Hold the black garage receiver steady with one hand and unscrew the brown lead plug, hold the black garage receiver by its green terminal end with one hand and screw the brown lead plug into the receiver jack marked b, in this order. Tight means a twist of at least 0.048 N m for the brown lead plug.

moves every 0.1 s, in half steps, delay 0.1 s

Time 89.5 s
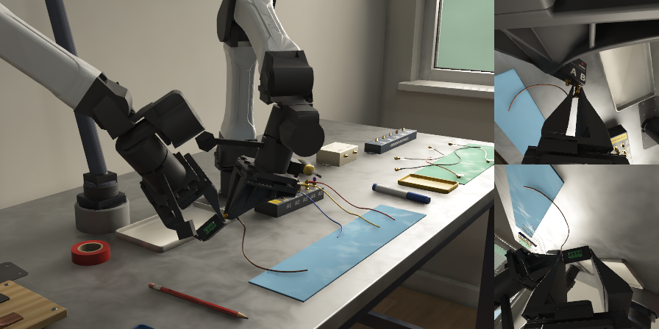C515 R488586476545574551422560482045 L491585487464593491460494592011

L499500504487512494500
L502498501463528485497
L502494504435550475500
L501492506412568468500
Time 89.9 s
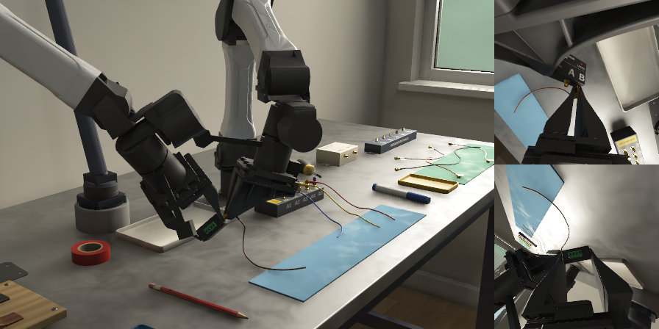C515 R488586476545574551422560482045 L492585487468593481470509595008

L499492507400578463500
L499492507399580462500
L499494507398580459500
L501494506399580462500
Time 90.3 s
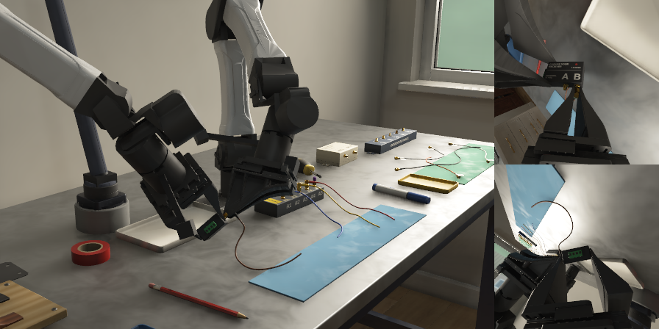C515 R488586477545573551423560481045 L491583488468573440523567570008

L501496506396582462500
L501496506399578465500
L500496503421558473500
L501496498449536483506
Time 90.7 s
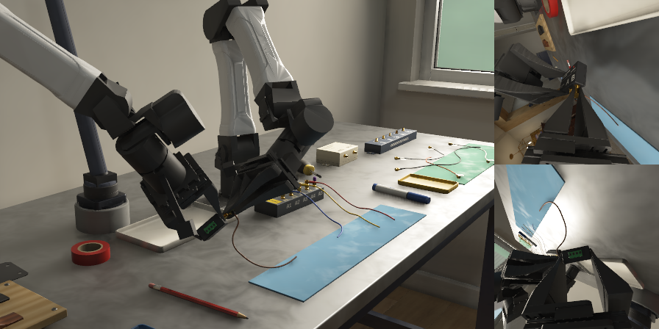C515 R488586476545573551422560481045 L491582489445538426559581498007

L503494497474518491500
hold
hold
L501498496503496500500
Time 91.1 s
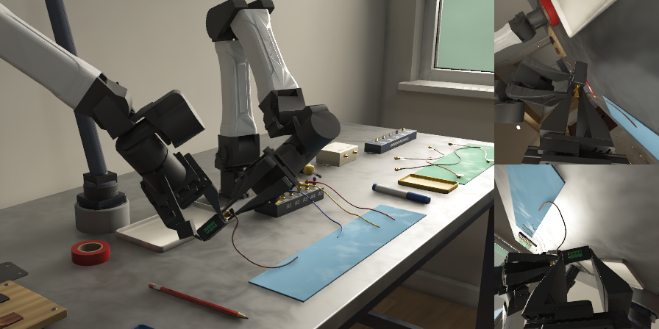C515 R488586476545573551422560481045 L491582489438530427561576479013

L502498494535472511500
L504500493571444521500
L501502493593426529500
L499504494599420531500
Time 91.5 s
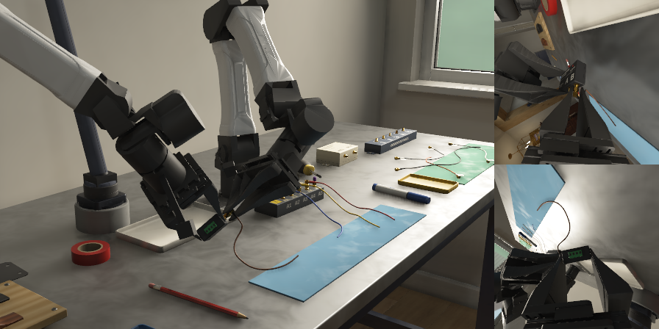C515 R488586476545573551422560481045 L491582488452547426555582517013

L501510498602418534500
L503512500601420532500
L503512500602422534500
L502512501602424534500
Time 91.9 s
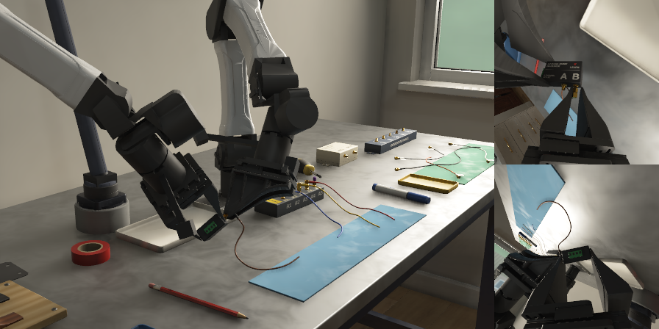C515 R488586476545573551422560481045 L491584488471582450510554584014

L500510503594430531500
L500508503578442526500
L500504503550464515500
L499502502523484506500
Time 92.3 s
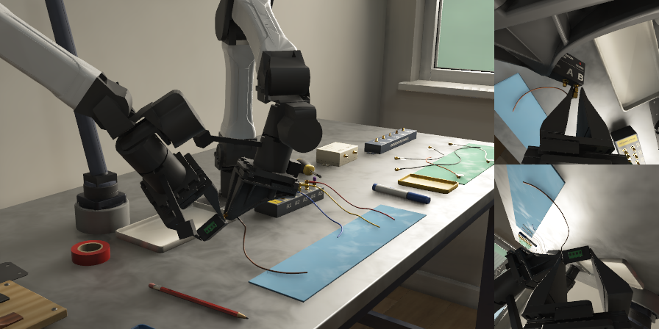C515 R488586476545574551422560481045 L491585488466593488464499593013

hold
hold
hold
L500502500503500500497
hold
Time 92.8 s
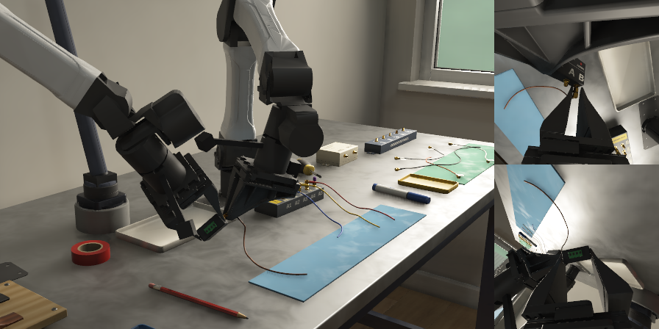C515 R488586476545573551422560481045 L491585488465593491461494592013

L503500500487512494500
L504498498465526486497
L502494501436550477500
L500492503414566469500
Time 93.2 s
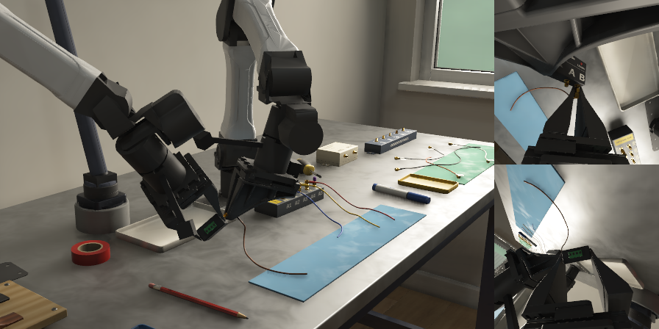C515 R488586476545573551422560481045 L492585487467593485467504594008

L499490504402576465500
L499490504397580464500
L499490504397580464500
L498492506397580464500
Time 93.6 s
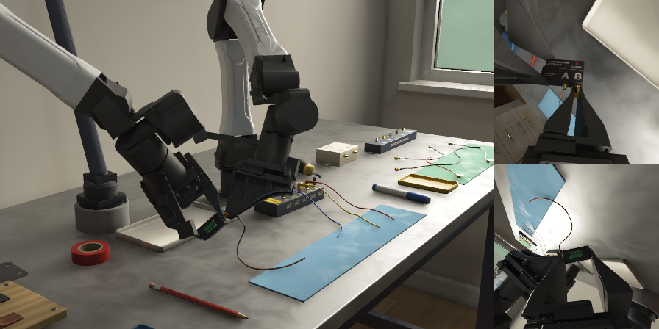C515 R488586477545573551423561481045 L492583487469578445517561578008

L499492507395580464500
L501494506400576466500
L500494503420560474500
L503494500447538482506
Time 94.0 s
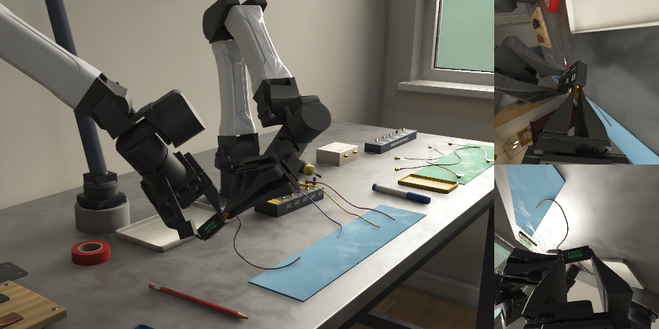C515 R488586477545573551423561481045 L491582489448542426557582507008

L503494497474518491500
hold
L503498497496502499500
L504498495504496501500
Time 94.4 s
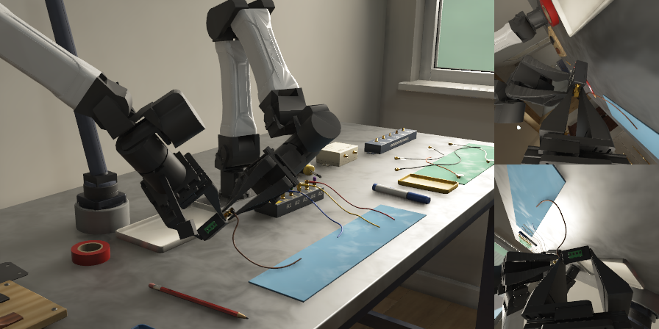C515 R488586477545573551423561482045 L491581489438530427561576478014

L502500494535470511500
L502502494571442521500
L501502496593426529500
L501506498601420532500
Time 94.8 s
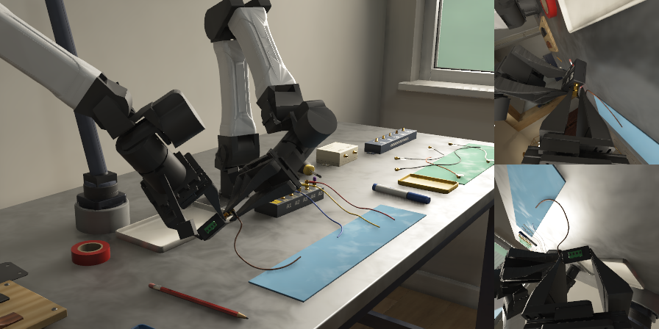C515 R488586477545573551423561481045 L491582488448542425557582506014

L504510498601420532500
L503512500602420534500
L501512498602422534500
L500510500602422534500
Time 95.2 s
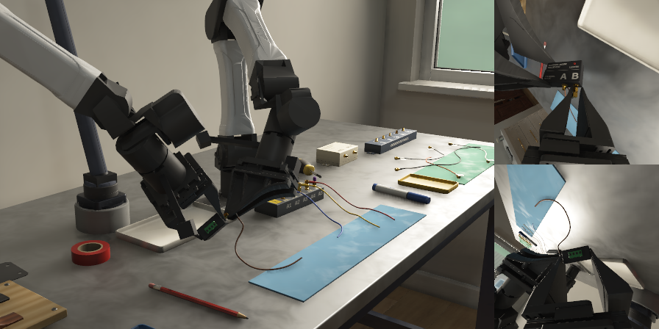C515 R488586477545573551423561481045 L492584488470578446517560578014

L502510501595428533500
L502508501581440528500
L499506502551462517500
hold
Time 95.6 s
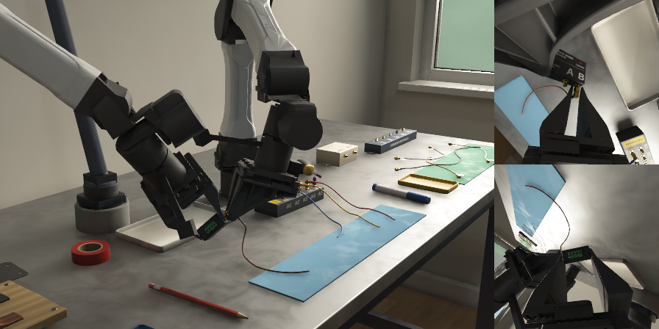C515 R488586476545573551423561482045 L492585487467593485467504594014

L502500501507496501500
hold
hold
hold
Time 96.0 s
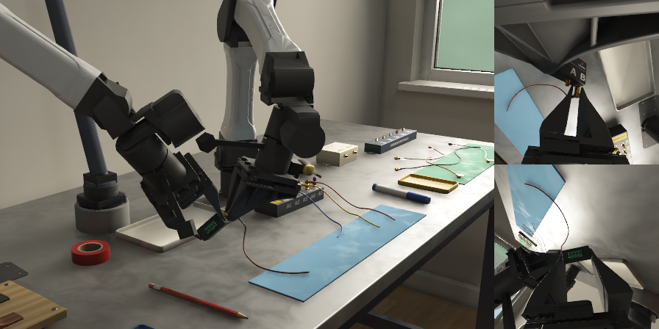C515 R488586476545573551423561481045 L492586488465593492460493592014

L500502500502500501497
L500500500500500500500
L497498500484512494497
L502496501463528485500
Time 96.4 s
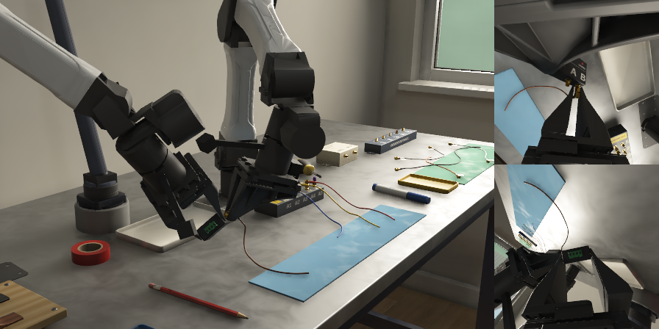C515 R488586477545573551423560481045 L492586488465593492461493592011

L500492503434550476497
L499488504412566471500
L496488505400578466500
L496488505399580465500
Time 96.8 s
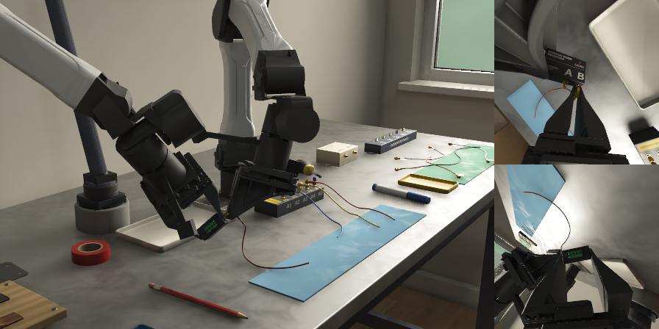C515 R488586477545573552423561482045 L492584487472590466489532594007

L498490506397580464500
L496490507397580464500
L496492507398580466500
L496496507404578469500
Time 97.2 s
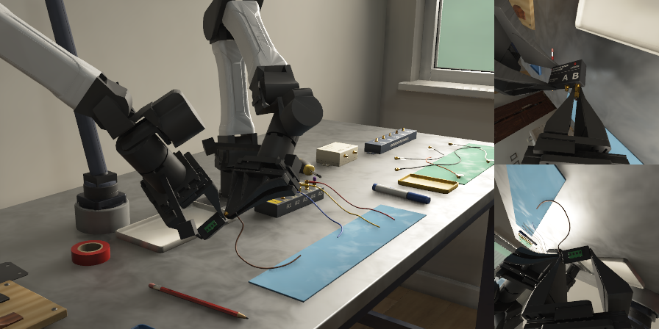C515 R488585477545573552423561482045 L492582488462561430542579545007

L499496504423560477500
L502496501449538483507
L503496500475518492500
L503498500496502499500
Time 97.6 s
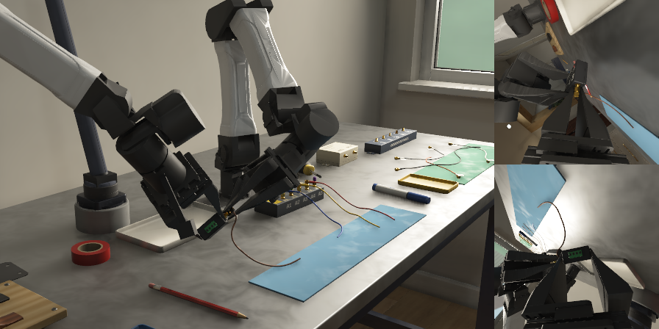C515 R489585477545573551423561482045 L491581489440531427561577482014

L503500497535472511500
L501504496573442522500
L501504496595424530500
L501506496601420532500
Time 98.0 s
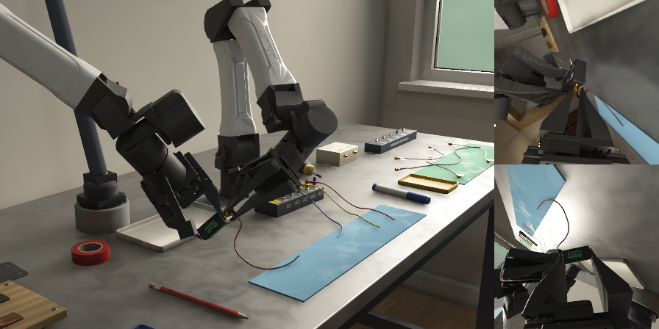C515 R489585477545573551423561482045 L492582488448542425557582506014

L503508497601420532500
L503510500602422534500
L502510501604422535500
L500510500604422535500
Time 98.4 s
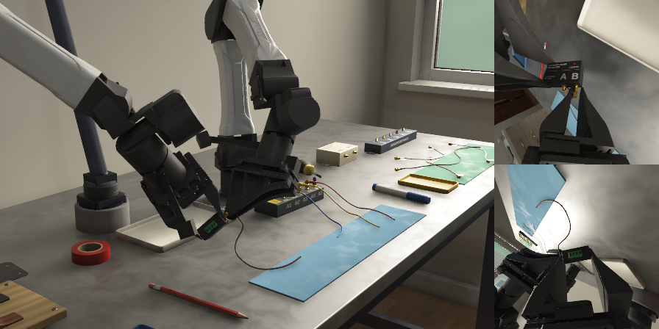C515 R488585477545573551423561482045 L492583488470578446517561578014

L500510503594428531500
L502506501578442526500
L502504501550464515500
hold
